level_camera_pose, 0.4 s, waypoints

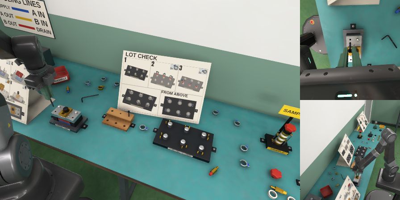R -399 554 601, 0 100 0, 29 0 96, 9. Base. Camera 716, 4 68 73, 100 -5 0
R400638400500600500529500596009 B500500500

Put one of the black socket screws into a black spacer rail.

R400642401500600500530500596000
